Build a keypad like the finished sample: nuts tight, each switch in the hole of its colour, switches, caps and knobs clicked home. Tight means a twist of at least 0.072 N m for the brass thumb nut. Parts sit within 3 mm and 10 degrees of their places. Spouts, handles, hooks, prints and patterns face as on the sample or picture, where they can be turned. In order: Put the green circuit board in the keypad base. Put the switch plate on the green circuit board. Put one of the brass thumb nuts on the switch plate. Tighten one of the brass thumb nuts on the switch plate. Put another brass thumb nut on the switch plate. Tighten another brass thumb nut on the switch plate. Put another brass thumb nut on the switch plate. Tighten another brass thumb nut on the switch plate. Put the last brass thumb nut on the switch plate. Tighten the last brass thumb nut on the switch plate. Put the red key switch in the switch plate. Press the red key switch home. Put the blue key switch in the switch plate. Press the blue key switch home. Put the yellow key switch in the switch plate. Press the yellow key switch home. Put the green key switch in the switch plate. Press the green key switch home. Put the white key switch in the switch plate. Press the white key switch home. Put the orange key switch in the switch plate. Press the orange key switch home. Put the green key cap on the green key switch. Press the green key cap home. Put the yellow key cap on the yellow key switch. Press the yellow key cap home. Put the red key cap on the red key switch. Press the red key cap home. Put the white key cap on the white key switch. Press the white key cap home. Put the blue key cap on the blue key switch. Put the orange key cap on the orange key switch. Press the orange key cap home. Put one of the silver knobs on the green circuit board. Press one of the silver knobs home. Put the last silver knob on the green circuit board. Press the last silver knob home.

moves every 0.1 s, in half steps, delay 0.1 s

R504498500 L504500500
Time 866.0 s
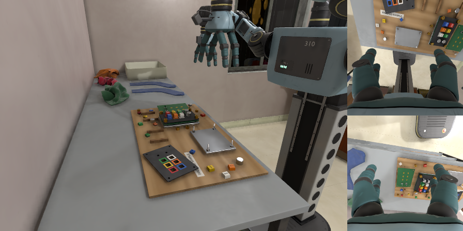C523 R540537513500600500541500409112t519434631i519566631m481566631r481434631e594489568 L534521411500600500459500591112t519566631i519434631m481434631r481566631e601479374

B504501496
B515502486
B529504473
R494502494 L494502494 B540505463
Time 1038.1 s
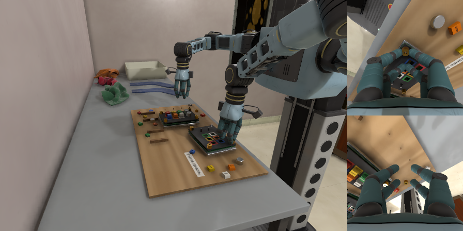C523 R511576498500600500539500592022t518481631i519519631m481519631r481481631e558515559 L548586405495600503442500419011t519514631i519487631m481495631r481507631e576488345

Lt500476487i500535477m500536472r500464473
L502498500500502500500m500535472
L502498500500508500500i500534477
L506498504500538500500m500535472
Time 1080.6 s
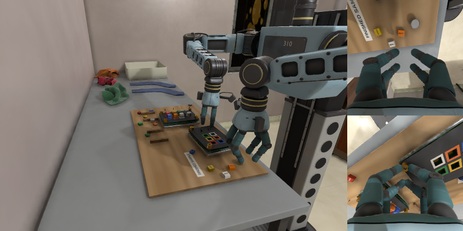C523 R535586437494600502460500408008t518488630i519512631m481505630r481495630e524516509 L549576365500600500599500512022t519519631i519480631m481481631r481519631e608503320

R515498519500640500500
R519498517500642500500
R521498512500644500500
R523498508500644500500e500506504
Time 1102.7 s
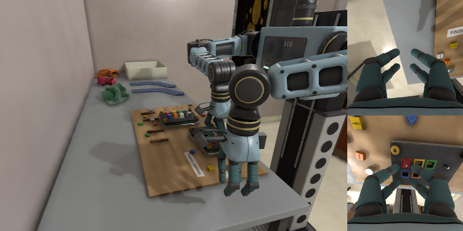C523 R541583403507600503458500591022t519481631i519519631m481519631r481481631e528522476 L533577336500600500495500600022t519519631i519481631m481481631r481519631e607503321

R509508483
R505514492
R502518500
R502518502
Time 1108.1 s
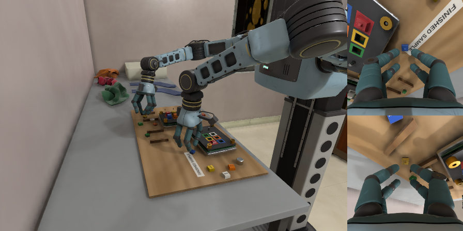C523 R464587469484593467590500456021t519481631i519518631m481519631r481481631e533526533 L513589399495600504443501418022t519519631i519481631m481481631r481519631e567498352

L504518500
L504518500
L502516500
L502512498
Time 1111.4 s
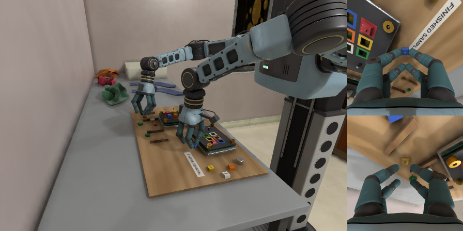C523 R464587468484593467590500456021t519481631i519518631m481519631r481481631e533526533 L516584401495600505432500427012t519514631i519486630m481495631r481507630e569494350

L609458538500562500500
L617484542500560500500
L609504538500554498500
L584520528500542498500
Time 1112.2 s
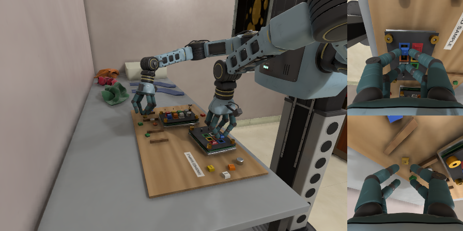C523 R464587468484593467590500456021t519481631i519518631m481519631r481481631e533525533 L541584409498600506406500465012t519514631i519486630m481495631r481507630e573490347

L502508500
L502506500
hold
hold
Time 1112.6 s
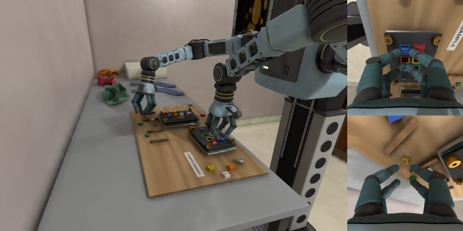C523 R464587468484593467590500456021t519481631i519518631m481519631r481481631e533525533 L541585409498600506406500466012t519514631i519486630m481495631r481508630e572491348

hold
L502502500
L500502500500498500500
L500504500
hold
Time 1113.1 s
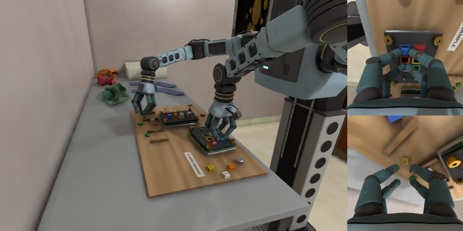C523 R464587468484593467590500456021t519481631i519518631m481519631r481481631e533525533 L541586409498600506406500465012t519514631i519486630m481495631r481508630e572491348

hold
L504502500
hold
hold
L502500498
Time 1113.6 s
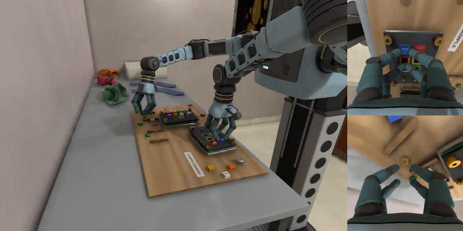C523 R464587468484593467590500456021t519481631i519518631m481519631r481481631e533525533 L541586409498600506406500465012t519514631i519486630m481495631r481508630e572491348

hold
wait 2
Lt500499499i500502499m500502499r500498499
Lt500501500i500501500m500501500r500501500
Lt500502500i500498500m500498500r500502500
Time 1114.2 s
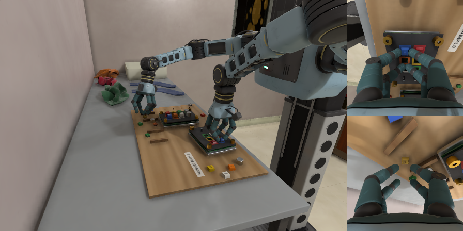C523 R464587468484593467590500456021t519481631i519518631m481519631r481481631e533525533 L541586409498600506406500465013t519515630i519485631m481494631r481508631e572491348

Lt500503500i500497500m500497500r500503500
Lm500497500
Li500499500
Li500502500
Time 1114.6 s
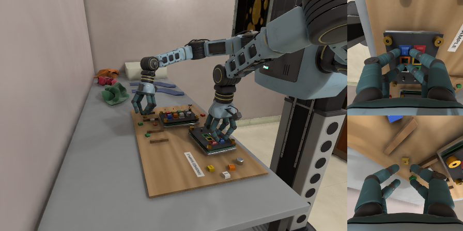C523 R464587468484593467590500456021t519481631i519518631m481519631r481481631e533525533 L541586409498600506406500465016t519516630i519484631m481491631r481511631e572491348

hold
Lt500502501
hold
hold
L502498500
L502496500t500503501
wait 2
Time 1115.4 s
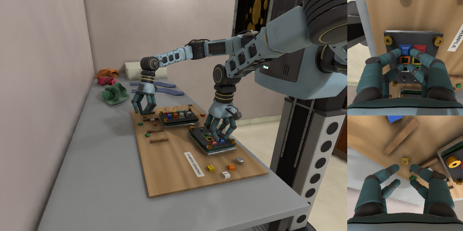C523 R464587468484593467590500456021t519481631i519518631m481519631r481481631e533525533 L541586409498600506406500465016t519517631i519485631m481491631r481511631e572491348

Lt500502500
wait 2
L502492498
L502486500
L508480501
L516480505502500502500t500497500i500499500m500493500r500504500
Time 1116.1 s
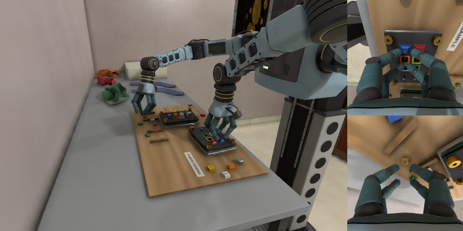C523 R464587468484593467590500456021t519481631i519518631m481519631r481481631e533525533 L541585409498600506406500465017t519519631i519485631m481491631r481511631e573490347

L523488508r500505500
L525498508m500494500
L519508507
L512516503
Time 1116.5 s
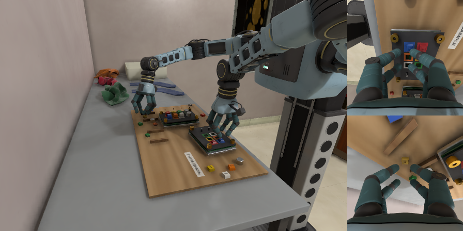C523 R464587468484593467590500456021t519481631i519518631m481519631r481481631e533525533 L544583411497600507406500465015t519516631i519484631m481485631r481515631e574489347

L506518502
L504520500
L504522500t500500501
L504522500
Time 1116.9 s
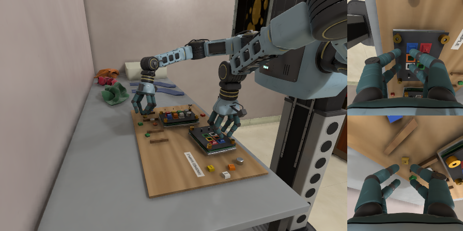C523 R464587468484593467590500456021t519481631i519518631m481519631r481481631e533524533 L544584411496600506406499465015t519516630i519484631m481484631r481516631e573490348

Lt500501502
L506520500
hold
Lt500502503
Lt500503503
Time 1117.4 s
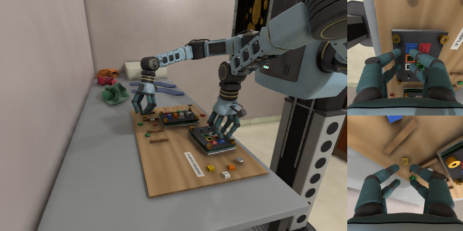C523 R464587468484593467590500456021t519481631i519518631m481519631r481481631e533525533 L544585411496600505406498465014t519515630i519484631m481484631r481516631e572490348

hold
R502502498 L506512500t500506503i500497500m500497500r500503500
R500510498500502500500 L506498500t499507503
R500516498 L505482492504498496500t499508503
R502518498 L501466480504496498500
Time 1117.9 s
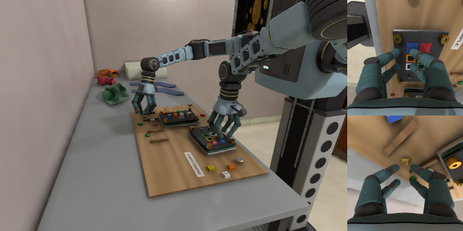C523 R464589468484593467589500455021t519481631i519518631m481519631r481481631e533525533 L545584411497600505406499465021t518519632i519482631m481482631r481518631e573489348

R504516498 L494456452502492498500t500503501
R504512498 L492456414500486498500t501498499e562486441
R504508498 L487464377498482498500t501497498e579502426
L483474349496480498500t500497498e592530411
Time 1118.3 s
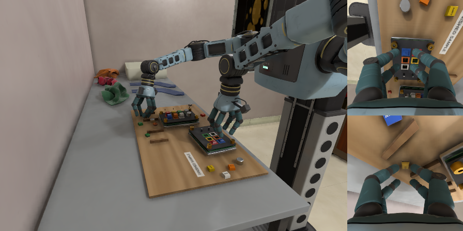C523 R464591468484593467589500455021t519481631i519518631m481519631r481481631e533526532 L543577399497600506409500459023t519520632i519481631m481481631r481519631e582488339

L480486331496478498500e596556411
R502500500 L479492323496478496500e594566421
L479498321494478496500e584564440
L481500321494478496500
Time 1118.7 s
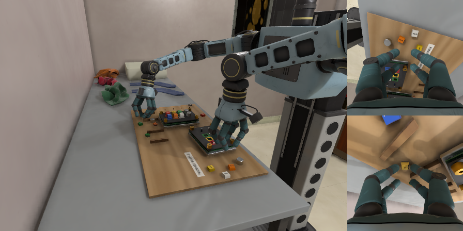C523 R464592468484593468589500455021t519481631i519518631m481519631r481481631e533526532 L538575371498600505415501448021t518519631i519481631m481481631r481519631e598497325

L482502331492478497500
L483502345494480496500
L485504371494482498500e523526488
L489504401496486498500
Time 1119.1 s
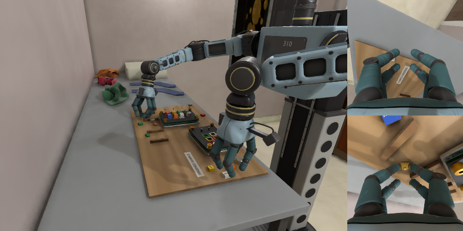C523 R464592468484593467589500455021t519481631i519518631m481519631r481481631e533526532 L535575345499600502421501439021t518519631i519481631m481481631r481519631e606503321

L495506434
L497508464
L499506486
hold
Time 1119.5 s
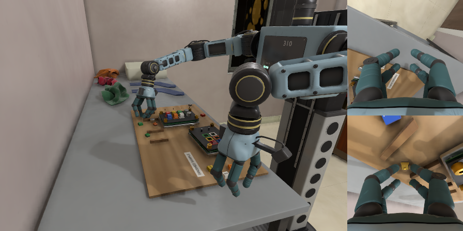C523 R464592468484593468589500455021t519481631i519518631m481519631r481481631e533526532 L534576337500600501423501436021t518519631i519481631m481481631r481519631e607505320

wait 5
R500500502 L502498502
hold
hold
R502500502
hold
hold
Rt500504500i500495500m500496500r500504500
R502498502
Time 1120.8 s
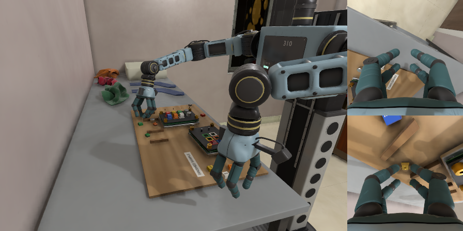C523 R464592468484593468589500455020t519482631i519518631m481518631r481482631e533526532 L534577337500600501423500436021t518519631i519481631m481481631r481519631e607505320

Rt500505500i500495500m500496500r500504500
Rt500505500i500495500m500496500r500504500
Rt500501500i500499500m500496500r500504500
Rm500496500r500504500
Rt500499499m500496500r500504500
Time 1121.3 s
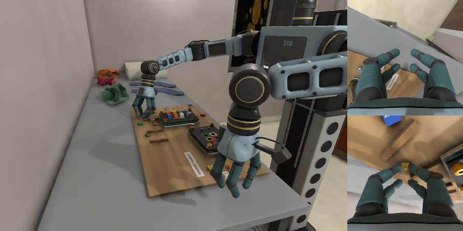C523 R464592468484593468589500455013t519486631i519515632m481513631r481488631e533526532 L534577337500600501423500436021t518519631i519481631m481481631r481519631e607505320

Rm500496500r500504500
Rm500496500r500504500
Rm500496500r500504500
Rt500499500m500496500r500504500
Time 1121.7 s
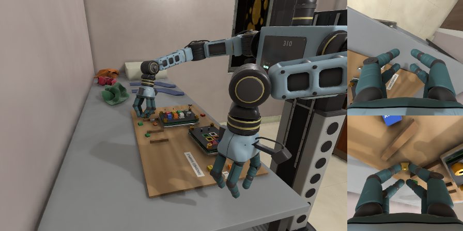C523 R464592468484593468589500455014t519485631i519515632m481508631r481492631e533526532 L534577337500600501423500436021t518519631i519481631m481481631r481519631e607505320

Rt500501500i500495498m500498499r500502499
Rt500503499i500493498m500496498r500504498
hold
hold
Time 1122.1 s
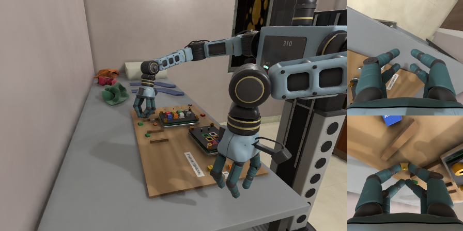C523 R464592468484593468589500455012t519484631i519512631m481507631r481493631e533526532 L534577337500600501423500436021t518519631i519481631m481481631r481519631e607505320

hold
hold
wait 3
R506478498500496500500
R513458491500492500500
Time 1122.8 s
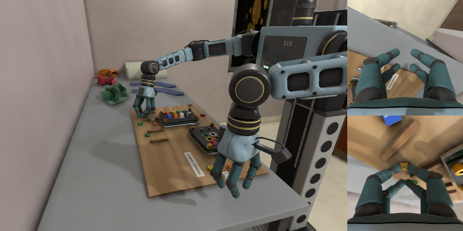C523 R464591468484593467589500455011t519485631i519512631m481507631r481494631e533526533 L534577337500600501423500436021t518519631i519481631m481481631r481519631e607505320

R534438471500484500500
R560434447500476500500
R591442423500468500500
R609456406500462500500
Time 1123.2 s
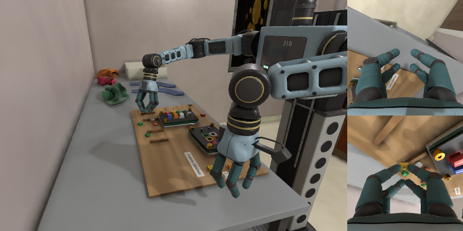C523 R472581461488593466594500466011t519485631i519512631m481507631r481494631e533523534 L534577337500600501423500436021t518519631i519481631m481481631r481519631e607505320

R622470393500460500500
R628482388500460500500
R630490386500460498500
R630496388500458498500
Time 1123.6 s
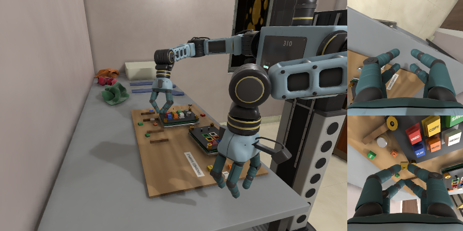C523 R492577443495593464599501488011t519485631i519512631m481507631r481494631e531522530 L534577337500600501423500436021t518519631i519481631m481481631r481519631e607505320

R630500388500458498500
R630502388498458498500
R630504390498460498500e476506418
R626506392498460500500
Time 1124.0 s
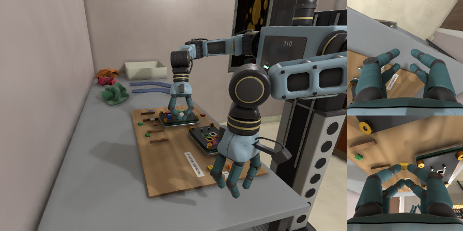C523 R513578424504593464599500511011t519485631i519512631m481507631r481494631e527524518 L534577337500600501423500436021t518519631i519481631m481481631r481519631e607505320

R615508403500464500500
R602512416500468500500
R578518436498476500500
R555522456498482500500
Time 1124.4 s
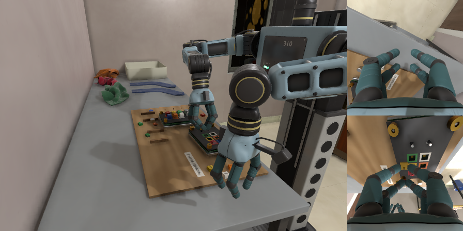C523 R531579408510593466595500530011t519485631i519512631m481507631r481494631e524525504 L534577336500600501423500436021t518519631i519481631m481481631r481519631e607505320

R530522478
R516518493
R504514500
R502510502
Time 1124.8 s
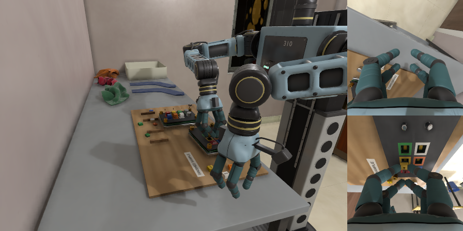C523 R534583405512593466594500534011t519485631i519512631m481507631r481494631e524527500 L534577337500600501423500436021t518519631i519481631m481481631r481519631e607505320

hold
hold
R500500502
R500500502
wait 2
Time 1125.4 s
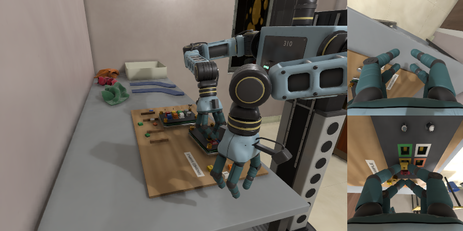C523 R534584405512593466594501534011t519485631i519512631m481507631r481494631e525527500 L534577337500600501423500436021t518519631i519481631m481481631r481519631e607505320

R502500504500498500500
R504502504
hold
R504502504
R502502504
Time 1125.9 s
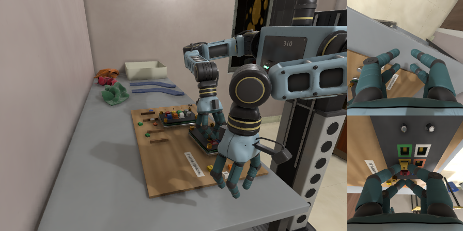C523 R535584405512593466594500535011t519485631i519512631m481507631r481494631e525527500 L534577337500600501423500436021t518519631i519481631m481481631r481519631e607505320

hold
R500502502
hold
hold
